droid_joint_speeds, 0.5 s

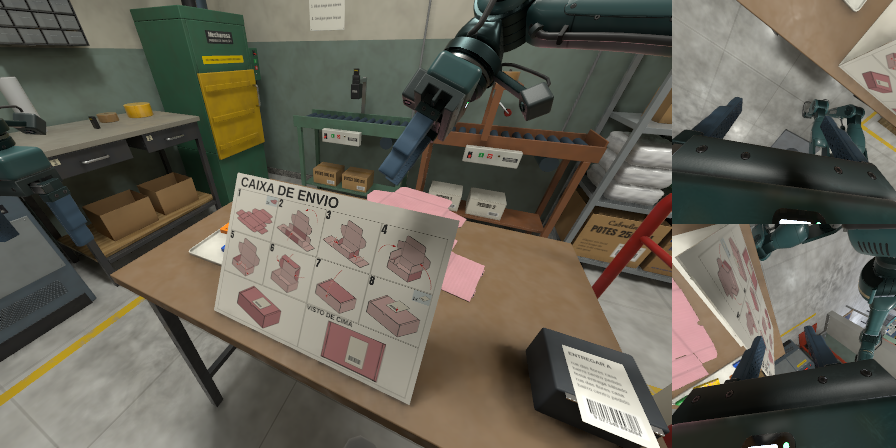R joints 129 27 -112 78 -20 85 -21, 431 -42 342, -31 53 -79, -83 25 50, 56. L joints 123 79 -98 98 -80 114 -159, 380 452 252, -1 0 -100, 0 -100 0, 110. Torso joints 322. Base. Head 5 34. Camera 118 8 469, 83 7 -56, 8 -100 0

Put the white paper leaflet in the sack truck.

[0.00, 0.00, 0.00, 0.00, 0.00, 0.00, 0.00, 0.49, 0.00, 0.00, 0.00, 0.00, 0.00, 0.00, 0.00, 0.00, 0.000, 0.103, 0.106, -0.097, 0.00, 0.00]
